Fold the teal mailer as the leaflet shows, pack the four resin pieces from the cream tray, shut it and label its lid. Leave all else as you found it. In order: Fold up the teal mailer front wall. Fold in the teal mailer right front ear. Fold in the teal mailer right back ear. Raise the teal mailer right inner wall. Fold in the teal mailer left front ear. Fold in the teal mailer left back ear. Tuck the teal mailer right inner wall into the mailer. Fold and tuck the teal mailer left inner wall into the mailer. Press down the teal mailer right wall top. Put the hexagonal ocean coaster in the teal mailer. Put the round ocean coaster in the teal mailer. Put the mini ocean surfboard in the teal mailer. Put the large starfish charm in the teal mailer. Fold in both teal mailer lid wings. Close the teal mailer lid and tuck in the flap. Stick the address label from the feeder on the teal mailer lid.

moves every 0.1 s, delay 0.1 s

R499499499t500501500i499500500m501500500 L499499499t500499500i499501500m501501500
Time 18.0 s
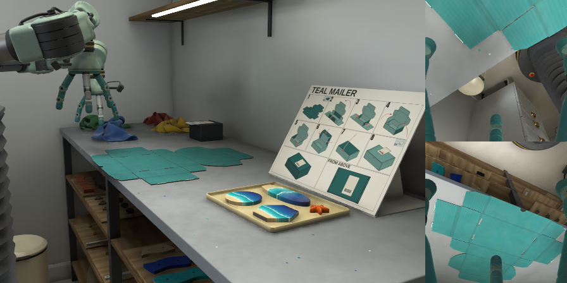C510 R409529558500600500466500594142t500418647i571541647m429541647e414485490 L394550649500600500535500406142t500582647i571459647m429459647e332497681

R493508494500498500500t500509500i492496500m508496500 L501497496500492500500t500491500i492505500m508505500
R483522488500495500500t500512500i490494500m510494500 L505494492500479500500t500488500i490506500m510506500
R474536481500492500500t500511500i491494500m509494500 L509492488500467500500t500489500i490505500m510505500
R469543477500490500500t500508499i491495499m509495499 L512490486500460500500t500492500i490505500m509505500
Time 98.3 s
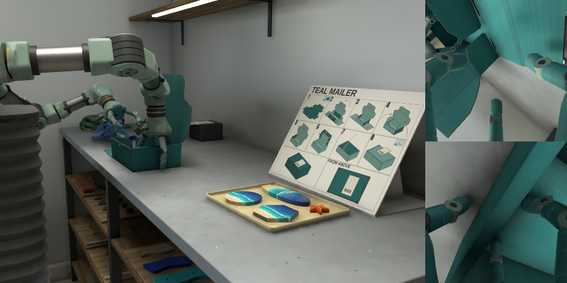C510 R455578592501600498456502590070t500457646i537521646m463522647e443494528 L416562669558553439464585540078t500547646i540477646m460477647e321552676

hold
Ri505509502 L500499500500499500500
Ri505509502
Rm493505501
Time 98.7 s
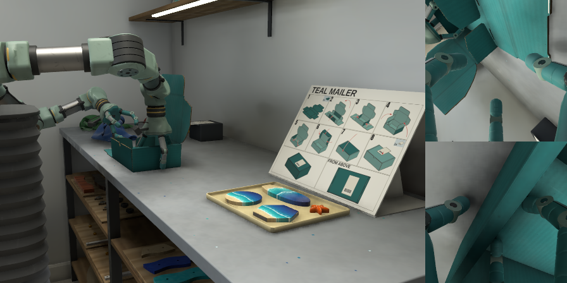C510 R455578592501600498456502590070t500457646i536522646m463522647e443494528 L414562673563547438467589533077t500547646i540477646m460477647e318554675

Ri506509502
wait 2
L501499498
Ri507510502m493505501
hold
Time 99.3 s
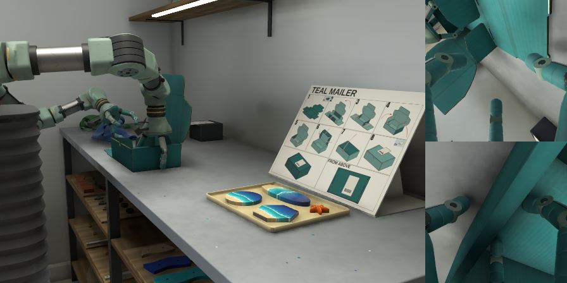C510 R455578592501600498456502590070t500457646i536522646m463522647e443494528 L414562673564547439466588533078t500547646i540477646m460477647e318555675

hold
Ri508510502m492505501
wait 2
L496507501500499500500
Ri509510502m493504501 L493516503
L492521503500498500500
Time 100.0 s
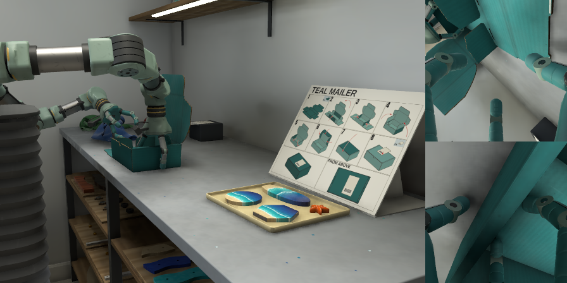C510 R455578592501600498456502590071t500457646i537522646m462523647e443494528 L414563673564547439466588533077t500547646i540477646m460477647e317555675

Rm493503501 L495520501
L498513500
Ri510510502 L501507498
Ri510511502 L503502494
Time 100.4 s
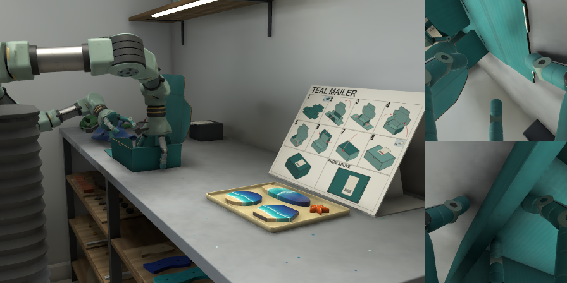C510 R455578592501600498456502590071t500457646i537521646m462523647e443494528 L412569674565547440466588532077t500547646i540477646m460477647e316557673

Rm494502501 L505500489
L505500489
hold
Ri511511501
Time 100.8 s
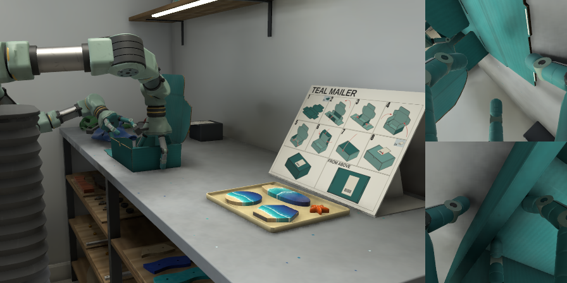C510 R455578592501600498456502590071t500457646i537521646m461523647e443494528 L413569673565547440466588533078t500547646i540477646m460477647e316558673

Ri511512501m495502501 L502500494
L502497494
L502493494t500499501
Ri510512502 L502488493
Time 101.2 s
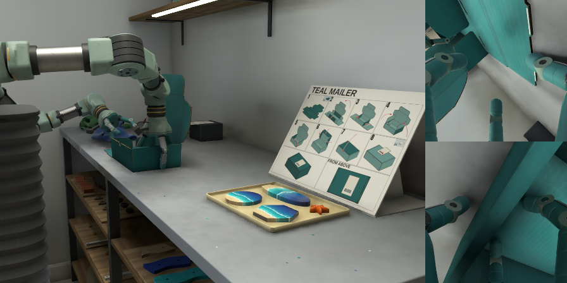C510 R455578592501600498456502590072t500457646i538522646m461522647e443494528 L413569672565548441465588533078t500548646i540477646m460477647e316558673

Rm496502501 L503483492
L504477490t500495500
L506474486t500493500
L508474482t500491500
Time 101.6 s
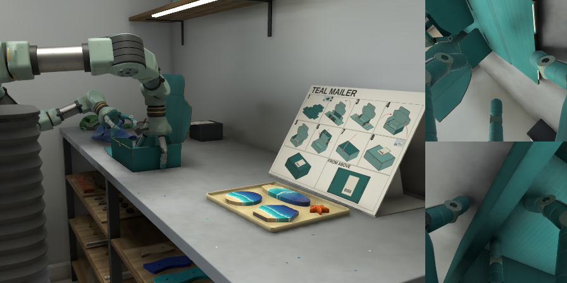C510 R455578592501600498456502590073t500457646i539523646m461522647e443494528 L413564672565548441465587534081t500553647i540477646m460477647e316556674

Ri509510502 L509476479t500490500
Ri508510502 L511479476t500490500
Rm497502501 L512484475t500492500
L510490481
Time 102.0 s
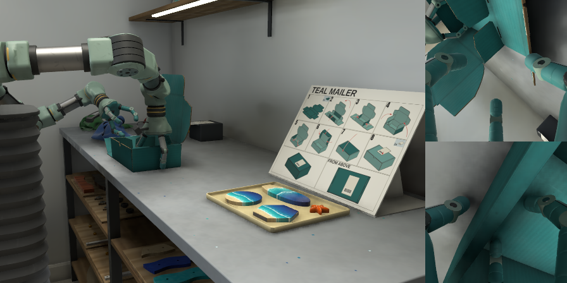C510 R455578592501600498456502590073t500457646i539523647m461522647e443495528 L415557668565549441465587534076t500544646i540477646m460477647e318555675

Lt500502501
Ri508508501m498501500 Lt500505501
Lt500507501
Rm498500500 Lt500509501
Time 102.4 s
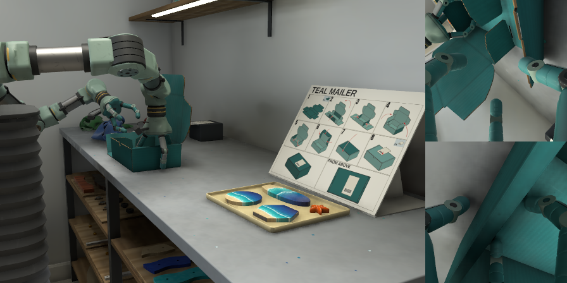C510 R455578592501600498456502590073t500457646i539524647m461523647e443495528 L417554664565548440465588533072t500539646i540477646m460477647e320555674

Ri508507502 Lt500509501
Ri507507502 Lt500510501
Rm499500501 Lt500511501
Lt500511501
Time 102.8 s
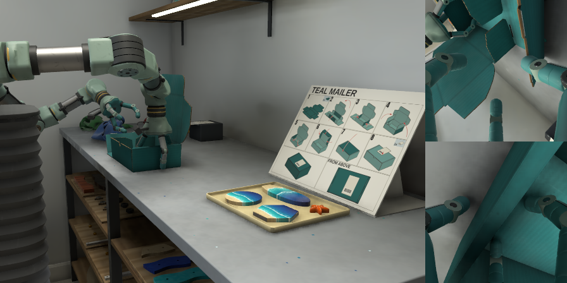C510 R455578592501600498456502590073t500457646i539523646m461522646e443495528 L417554664565547440466588533074t500542646i540477646m460477647e320555674

Ri507507502 L501502496t500511501
Lt500511501
Rm500500501
Ri506507502 L498504501t500511502
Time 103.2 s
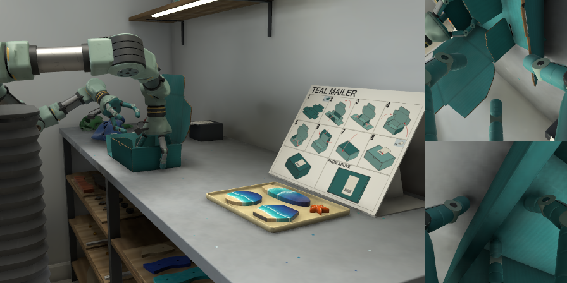C510 R455578592501600498456502590073t500457646i539523647m461522647e443495528 L417554664565547440466588533076t500545646i540477646m460477647e320555674

L492509512498501499500t500512502
L486515524e491500502
Ri506506502 L483522530497500499500
L485527528t500502500
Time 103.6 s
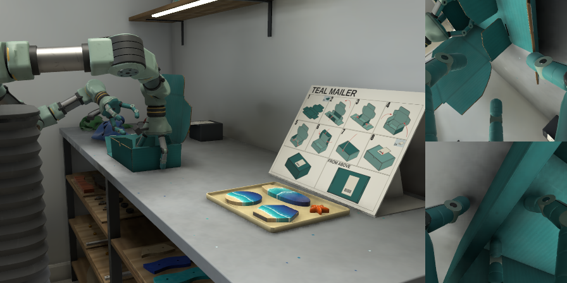C510 R455578592501600498456502590073t500457646i539523647m461522647e443495528 L415556668565547440466588533081t500552648i540477646m460477647e318555675

Ri505506502m500501500 L490533519498499498500t500493499
L496534507t500492499
L501525495499500499500t500494499
Rm501500500 L506512487
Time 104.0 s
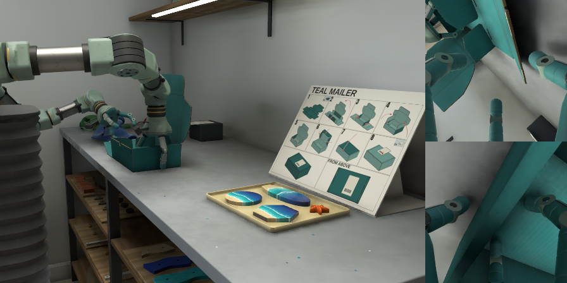C510 R455578592501600498456502590073t500457646i539523647m461522647e443495528 L411566675566544439468590530079t500550647i540477646m460477647e315557674

Ri504505501 L509503481499500499500
L511499476499501498500t500499500
Ri504505502 L512497473498504498500
L513492472498507498500
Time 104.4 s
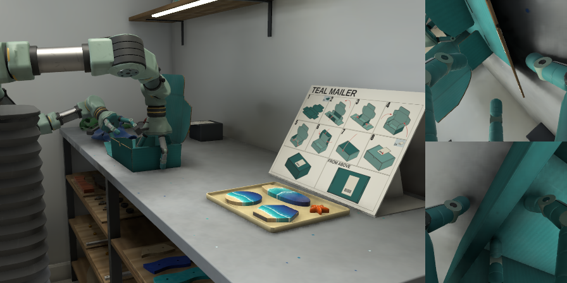C510 R455578592501600498456502590073t500457646i539523646m461522646e443495528 L414569670566543438469590530078t500548647i540477646m460477647e316560671

Rm502500501 L511483476497509497500
Ri503505502 L510475479496510496500
L508468481495510496500e522492502
L509466480496511497500e525489502
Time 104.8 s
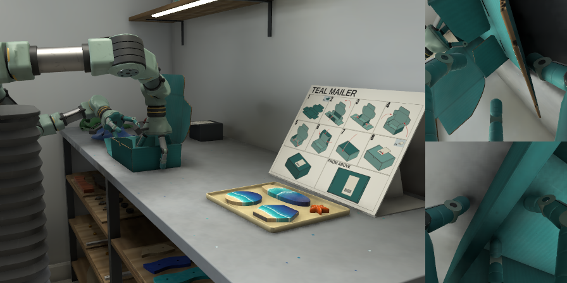C510 R455578592501600498456502590072t500457646i539522647m461522647e443495528 L418564662561538431475593529078t500548647i540477646m460477647e322559671

L511467476497513498500
L514469471499515499500
Ri502505502m502501500 L517473464500516500500
L519476459502514501500t500499500
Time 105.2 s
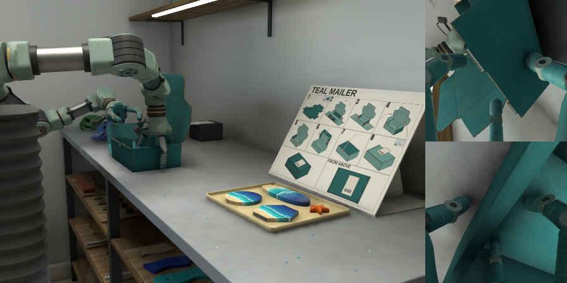C510 R455578592501600498456502590072t500457646i539522647m462521647e443494528 L421553654551535422482594530078t500547646i540477646m460477647e331554672

Rm503501500 L522481454504510503500
L523485453506505504500
L522490456507502504500t500501501
L517493464507500503500
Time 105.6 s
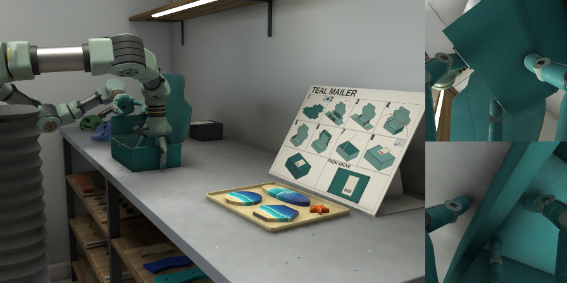C510 R455578592501600498456502590072t500457646i539522647m462522647e443495528 L427548641541540418482592536077t500546646i541476646m460476647e342551670

Ri501504501m503501500 L511496477
hold
hold
Ri501504502 Lt500501500
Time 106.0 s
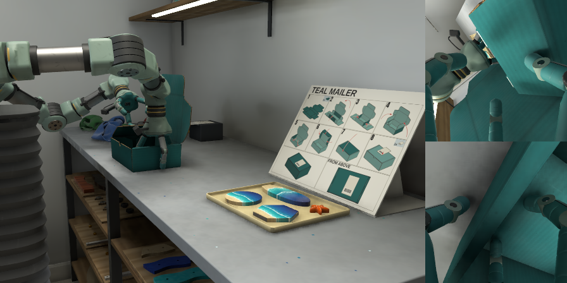C510 R455578592501600498456502590072t500457646i539522646m462522646e443495528 L431546634540546421480589541077t500546647i541477646m460476647e345550669

hold
Ri500504502 Lt500502500
Rm503501501
L497497504t500500501i498501500m501501500
L489490520t500499500e495493508
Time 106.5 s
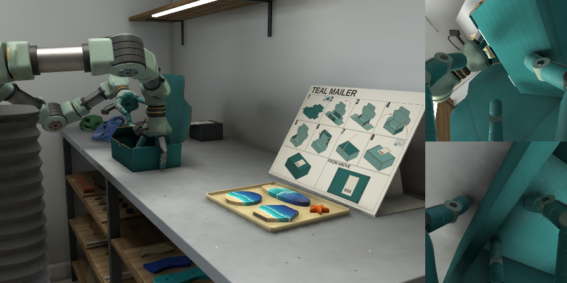C510 R455578592501600498456502590072t500457646i539522647m462522647e443495528 L431546634540546421480589541077t500546647i541477646m460477647e345550669

Rm503501500 L480485538500500501500
L473489553502500502500t500501500
L470496559506498503500t500501500
Ri499503502m503500500 L470503559512492506500
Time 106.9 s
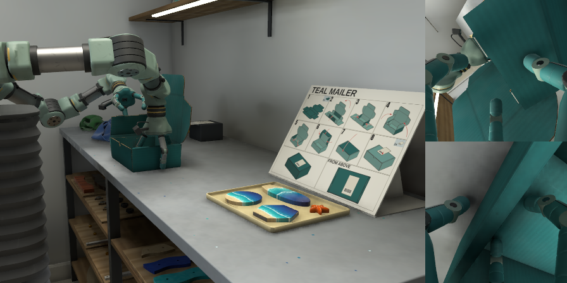C510 R455578592501600498456502590072t500457646i539522647m463522647e443494528 L424543648540548422478588543075t500545647i539477646m460477647e339544675

L473507556516487509500
L476509551517483511500
L481514543515484510500
L486520532510489507500
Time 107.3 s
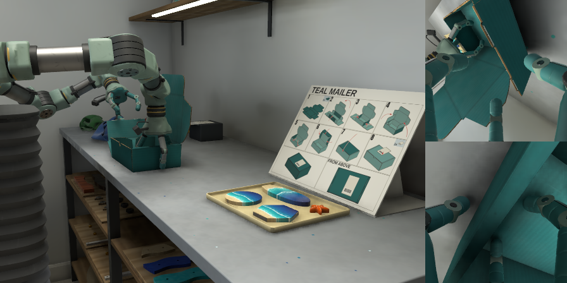C510 R454578592501600498456502590071t500457646i538522647m463522647e443495528 L416547666545564438463577552075t500546647i539477646m460477647e328538683

L491528520e488507500
L497537507e494517493
Rm502500500 L500539499
Ri500504501 L502529495
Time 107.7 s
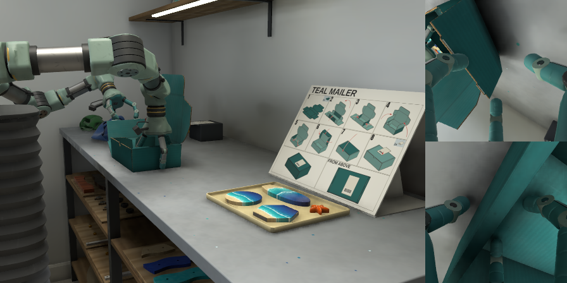C510 R454578592501600498456502590071t500457646i538522647m463522647e443495528 L414557671546568443458573553075t500546647i539477646m460477647e324541682

hold
hold
Rm501500501
L500499499
L500500499
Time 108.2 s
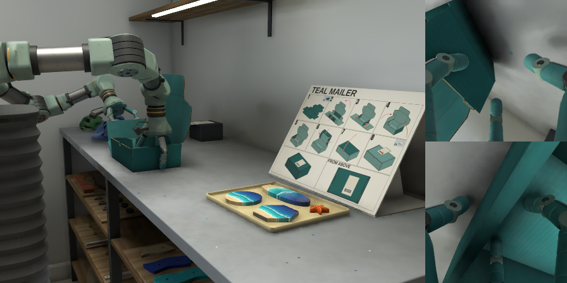C510 R454578592501600498456502590071t500457646i538522646m463522646e443495528 L414561670546568443458573553075t500546647i539477646m460477647e324544681

L506512494498502499500
L513526488496504497500t500502500i502499500m498499500
Rm500499500 L518526476492509495500
L520513467488513492500t500502500
L520494460487515492500t500504500i504498500m496498500
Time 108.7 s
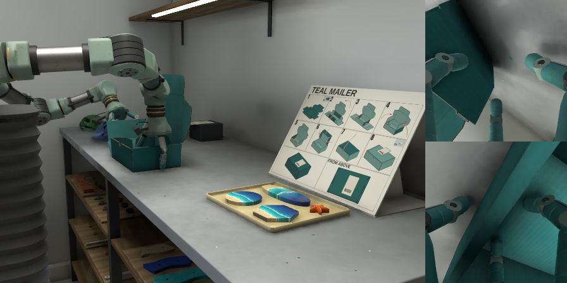C510 R454578592501600498456502590071t500457646i538522646m463522647e443495528 L417567667545565439462576552077t500547647i540477646m460477647e327547678

Ri500503502 L520481457489514492500t500502500i502498500m498499500
Rm500500501 L520476456492510495500t500506500i507496500m495497500
L519475457495505497500t500502500i505497501m498499500
Rm499500501 L518477461t500506500i509494500m494497500
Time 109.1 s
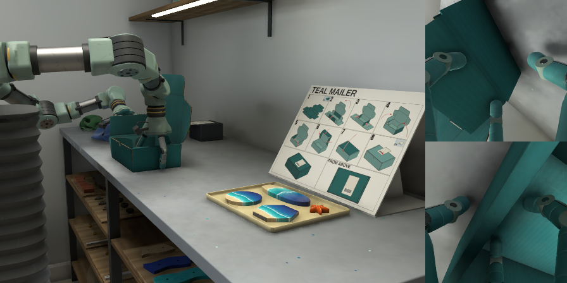C510 R454578592501600498456502590071t500457646i538522646m463522646e443495528 L423564654540552425476585547084t500550647i543476646m457475647e335548674

L516479466i505497500m495496500e519506487
Ri500504502 L513483472i502498500m495496500
L511488478t500501500i499501500m498498499
L509492482504500502500
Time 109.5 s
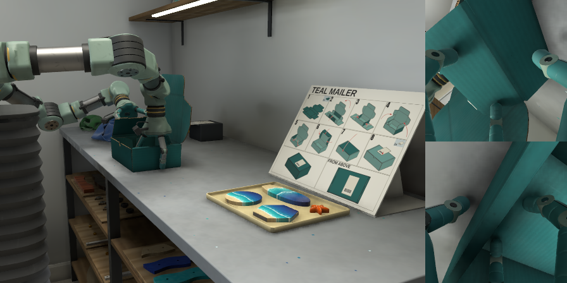C510 R454578592501600498456502590071t500457646i538522647m463522647e443495528 L428557643539550423477586545097t500556647i550471647m451472647e341550671

L507496485509500504500t500499500i498501500m501501500
L506500486515500507500t500495500i494502500m505503500
Rm499500501 L505503488518500509500t500488499i486507499m514508499
L505506489520500511500t500480498i476513497m524514497
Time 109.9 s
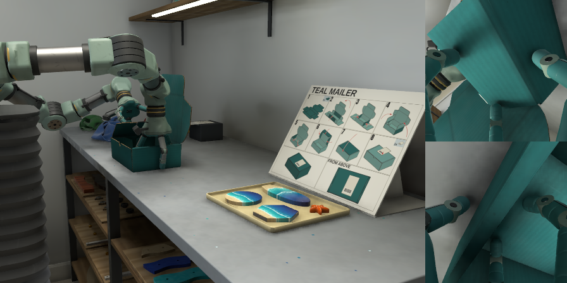C510 R454578592501600498456502590071t500457646i538522647m463522647e443495528 L431556637536560428474580553092t500553647i547473646m453473646e346547670

L505508490522500511500t500483498i480512497m519511497
L505511490522500511500t500484498m512507498
L505514489523500511500t500488499i497502500m503502500
L505516489522500511500t500492499i502500501m497499501
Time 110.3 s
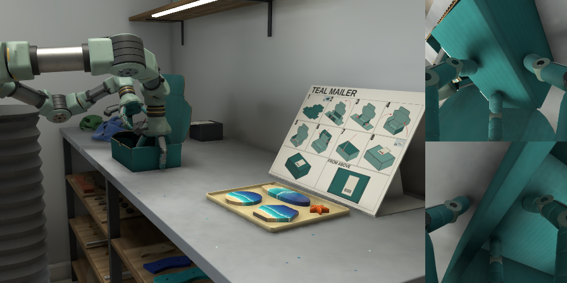C510 R454578592501600498456502590070t500457646i538521647m463521647e443495528 L432559636529576443466564568056t500544646i527483644m473484644e350541671

Ri501505501 L505519490521501511500t500497500i506498502m494497502
L504521491519501510500t500505501i512494502m487493502
Rm499501500 L503521493517500508500t500501501i509496502m493496502
Ri501505501 L501518496513500506500t500501501i509496502m494497501
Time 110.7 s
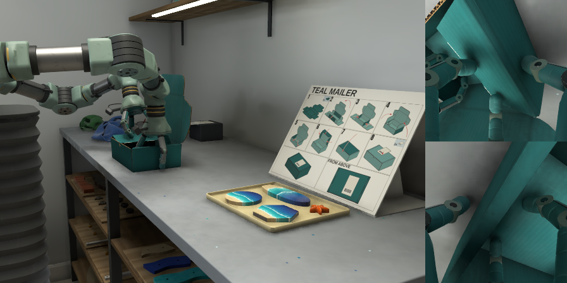C510 R454578592501600498456502590071t500457646i538521647m463521647e443495528 L433564635519591463459542581062t500543646i531481645m468481646e357534670

L499514499510500505500t500500501i503500501m500501500
Rm498500501 L498513500507500504500t500491499i489508498m512507498
Rm498500501 L498510502505500503500t500480495i474516491m525515492
L499508503t500471490i464521483m534520484
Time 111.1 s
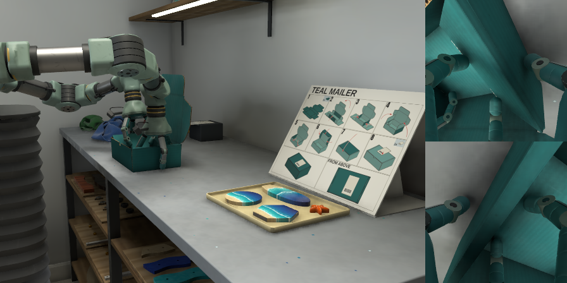C510 R454578592501600498456502590071t500457646i538523646m463522646e443495528 L433570634512596476457527586063t500542647i533481646m468481646e361531669

R499507498i501504502 L499507502502500501500t500475492i474516487m525515487
R499492498i501504502 L500506500t500476492i484510493m515510493
R498473499t500497500i503506502m495502501 L500505498501501500500t500483496i498502502m502502502
R496450499 L500505498t500488498i503500505m497500505
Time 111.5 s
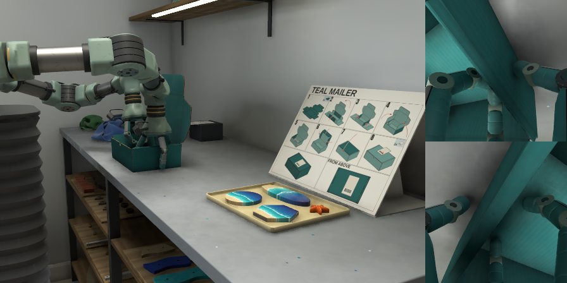C510 R454578592501600498456502590071t500457646i537522647m462521647e443494528 L432572636511597478456524586015t500530643i506495635m493495635e360531669

R491431498t500503500i498498500m502499500 L497505500t500498501i511497507m489497507
R481430491t500505500i497495498m505498499 L496505502500500500500t500511504i515495508m485495508
R471438485 L496505502t500532505i500504501m501504501
R462451488508497500500t500505500i496495499m505498500 L497504503t500519503i481513489m519513489
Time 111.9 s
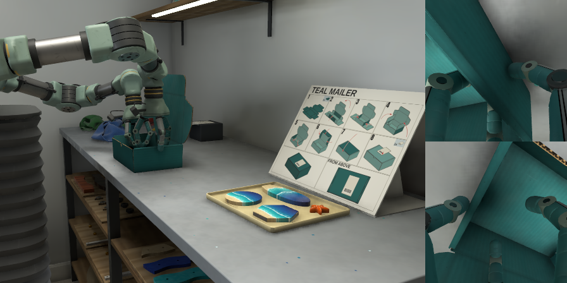C510 R451558591502600497456503590070t500458647i537523647m462521647e442479524 L432574636511597479457524587031t500531646i516489644m483489644e360532669

R456462498518494499500t500505500i496497500m504498500 L498502503t500498498i473517481m527517481
R453476514527491499500t500505500i496497500m504498500 L498501502501500500500t500483495i481512485m519512485
R454487529532490498500t500505500i496498500m504497500e507517474 L498501501502500501500t500476492i476512485m525512485
R457497540533490499500t500505500i496498500m504497500 L498500501503500501500t500480493i474511487m526511486
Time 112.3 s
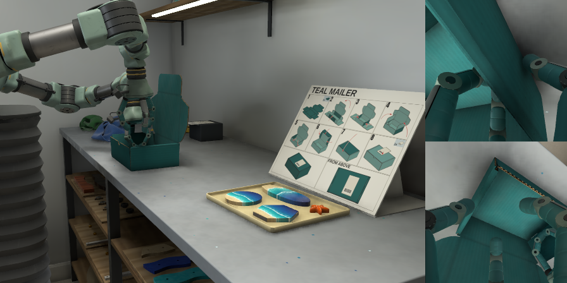C510 R438546592503599516451487586059t500464647i533519646m467519647e443477512 L431575637511597479457523587018t500540646i505501637m494501638e359533669

R460502547534490499500t500505500i496498500m504497500 L498500502504500502500t500482494i473511486m527512485
R463506550535489499500t500505500i496497500m505498500 L498499502504500502500t500482495i470512481m530512480
R465508552535489499500t500505500i496497500m505498500 L498500502504500502500t500482494i468512477m533512477e506490500
R467510553536489498500t500505500i496498500m504498500e505579506 L498500502504500502500t500482494i467512475m534512475e504492500
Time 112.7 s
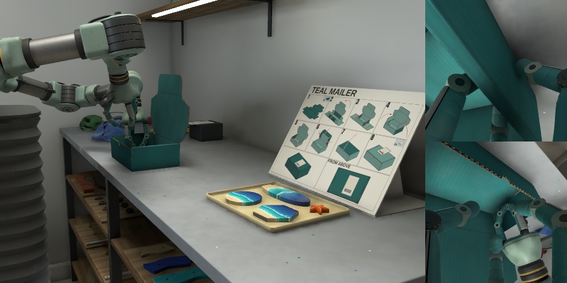C510 R427547606502588547442463573049t500470646i529517646m471516647e445485511 L431575638509598483456520588015t500533644i504505643m495505643e360532669

R469511554535489498500t500505500i496498500m504497500e498598510 L498500501504500502500t500482493i466511473m535512473
R471517553530491498500t500505500i496498500m504497500e489607518 Lt500482493
R475522550522494499500t500505500i496498500m504497500e480601525 L499500500502500501500t500482493i466510472m536510471
R482520537513497499500t500505500i496498500m504498500e480574523
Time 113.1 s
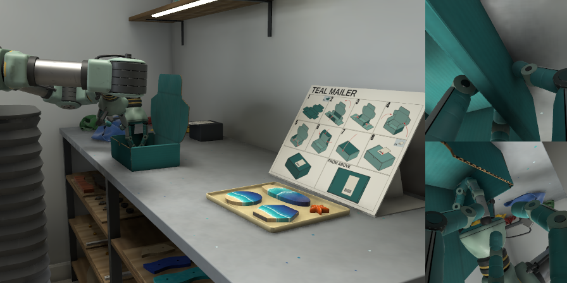C510 R416550626495563578433440544036t500477646i524514646m476513647e444519516 L431575639507599487456515588015t500529644i504508645m495508646e361529670

R489513522t500505500i496498500m505498500
Rt500505500i496497500m505498500 Lt500483493
Rt500505500i496497500m504497500
Rt500505500i496497500m504497500
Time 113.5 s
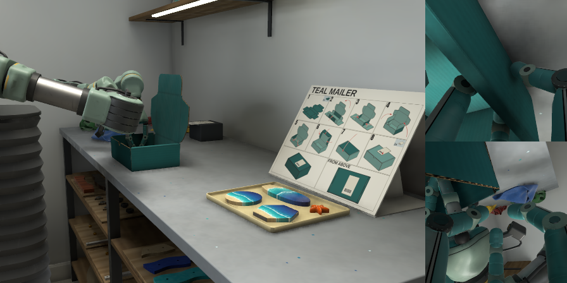C510 R412554634494556582432437538027t500482646i520512646m481511647e440530520 L430576639507599487456514588014t500528644i504508645m495507646e361529669

Rt500505500i496498500m504497500 Li465510471
Rt500505500i496498500m505498500
Rt500505500i496498500m505498500
Rt500505500i496498500m505497500
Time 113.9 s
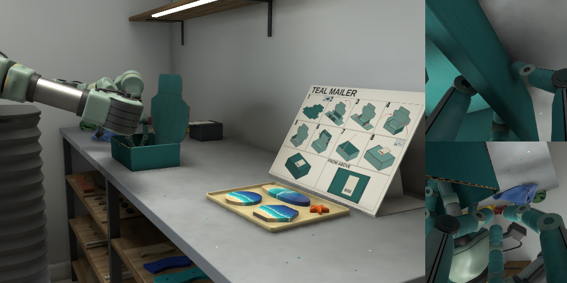C510 R412555634494556583432437538014t500489647i515509647m486508647e440530520 L430576639507599487456514589014t500527644i504508645m495507646e361529669

Rt500505500i496498500m505497500
Rt500505500i496497500m505497500
R499499499i496497500m505497500
Ri495497500m505497500
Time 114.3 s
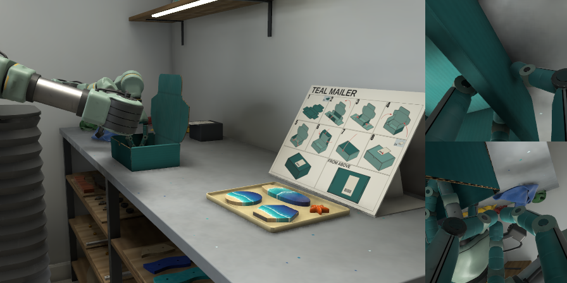C510 R412555634494556582432437538003t500494647i511506647m491505647e440530520 L430576639507599487456514589014t500527644i504508645m495507646e361529669

Ri495497500m505497499
Ri495497499
Rt500504498i496498498m506496497
Rt500505498i495497497m507495496
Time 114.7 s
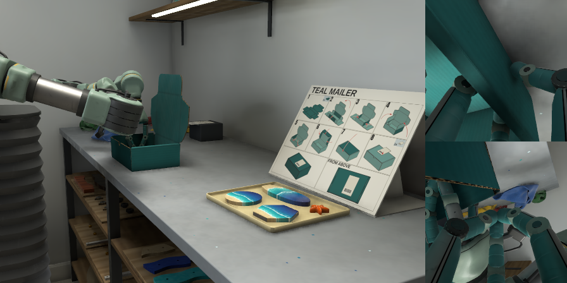C510 R412555634494556582432437538000t500494647i508504647m493504648e440530520 L430576639507599487456514589014t500527644i504508645m495507646e361529669

Rt500505497m507495496
R499499498m507495496 L498499499
hold
Ri495497497m507495496
Rm507496496
hold
Ri495498497
hold
R498501501t500504497
R496507505m506497496e494515505
R494513507e490523507
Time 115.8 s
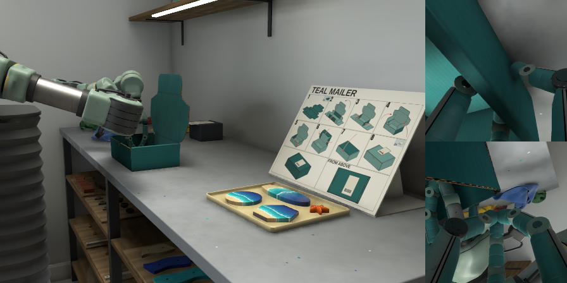C510 R412555633494556582432437538000t500494647i508504647m494504648e440530520 L430576639507599487456514589014t500527644i504508645m495507646e361529670

R495517506t500504498
R496518503
R498517500
R499517499t500505497i493496496m508495495
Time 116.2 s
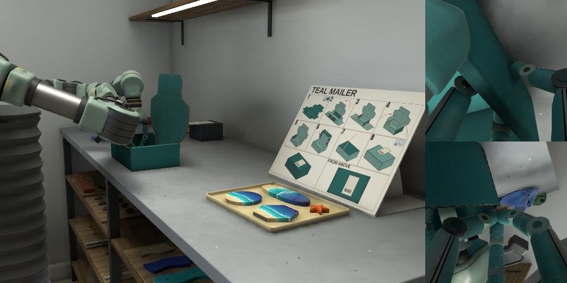C510 R411559636494556583432437537000t500496646i507505647m494505648e437538521 L430576639507599487456514589014t500527644i504508645m495507646e361529670

R498519499t500512492i481488487m520488485
R498520499t500519486i472482475m530481473 L499499501i469512473m532512472
R497519499t500518485i470480472m531479470 L497499504t500486497i483505486m519506485
Ri471480473m530479471 L496499506t500489501i503494498m498494497
